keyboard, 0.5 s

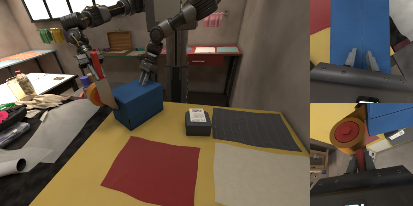R -271 243 623, 46 74 -49, 73 1 69, 22. L -103 357 781, -43 86 -27, -53 0 85, 31. Base. Camera 1366, -4 54 84, 100 8 0

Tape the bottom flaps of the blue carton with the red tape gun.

R> r11 x22 L> r1 x1
